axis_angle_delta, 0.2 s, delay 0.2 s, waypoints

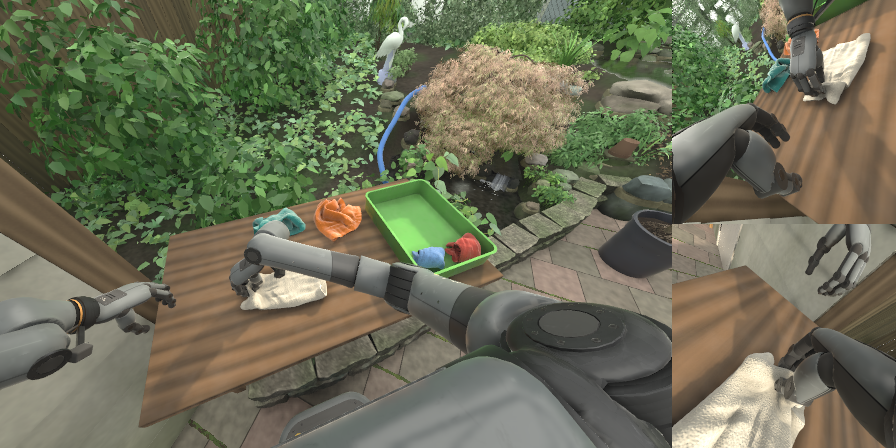R 513 112 38, 0 1 -100, -1 100 1, 2, tips 17 41 122, 25 59 124, 6 60 125, -13 54 121. L 472 321 124, 0 0 -100, -76 65 0, 50, tips 17 -13 123, 27 -80 125, 6 -80 125, -16 -80 121. Base. Camera 125 -26 681, 64 -23 -73, -33 -94 0

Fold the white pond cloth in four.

right position: 0.1 0.4 -1.6; rotation: 1.00 0.04 -0.01 2.0; gripper: 0.0; thumb: 0.3 2.0 -1.0; index: -0.1 -1.4 -0.5; middle: 0.0 -0.9 -0.4; ring: 0.0 0.0 0.0
left position: 0.0 0.0 0.0; rotation: -0.14 -0.66 0.74 0.7; gripper: 5.0; thumb: 0.0 0.0 0.0; index: 0.0 0.0 0.0; middle: 0.0 0.0 -0.1; ring: 0.0 0.0 0.0
base: 0.0 0.0 0.0
